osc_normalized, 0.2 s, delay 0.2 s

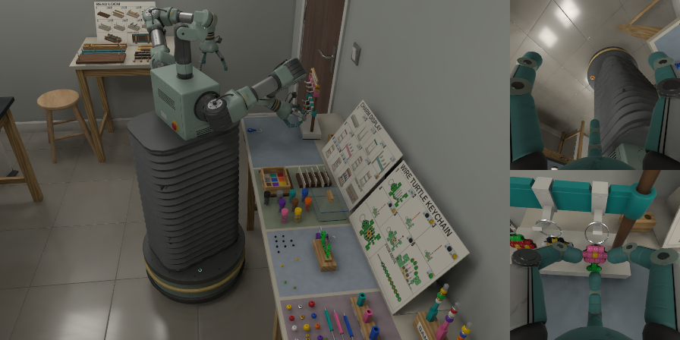R 572 -148 874, 72 -49 -49, -69 -61 -40, 33, tips 0 -26 132, 22 13 132, -20 11 132. L 328 318 1036, 0 0 -100, 76 -65 0, 142, tips 0 82 146, 71 -41 147, -71 -41 147. Base. Camera -670 -1365 1867, 49 63 -61, 80 -60 3

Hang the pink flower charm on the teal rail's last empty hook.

[0.000, 0.000, 0.000, 0.000, 0.000, 0.000, 0.43, 0.000, -0.022, 0.002, 0.016, 0.015, 0.003, -0.019, 0.012, 0.000, 0.000, 0.000, 0.000, 0.000, 0.000, 0.000, -1.00, 0.000, 0.000, 0.000, 0.000, 0.000, 0.000, 0.000, 0.000, 0.000, 0.000, 0.000, 0.000]
